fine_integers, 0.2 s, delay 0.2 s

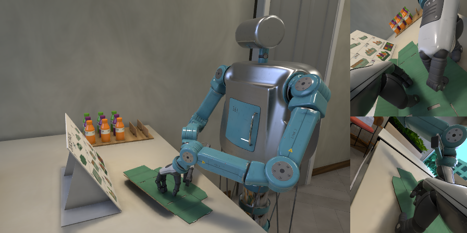R 364 -1 857, 10 17 -98, 54 82 20, 30, tips 18 15 108, 16 76 108, 6 43 74. L 462 27 868, 1 0 -100, -51 86 0, 30, tips 16 -24 124, 21 -68 126, 4 -69 125. Base. Camera 787 809 1408, -39 -88 -27, -92 40 2
36377,-89,85691,8783,29509,3021,2952,1820,1540,10799,1605,7648,10768,597,4336,7429,46160,2667,86769,-8285,30226,-23,2983,1641,-2381,12424,2076,-6781,12564,442,-6946,12517,0,0,0

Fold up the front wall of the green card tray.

37331,59,85978,8684,29423,3110,1245,792,2378,10251,1577,7603,10766,597,4333,7362,45413,3216,84692,-8208,30448,673,2904,1729,-2410,12424,2163,-6681,12569,435,-6920,12582,9,3,1
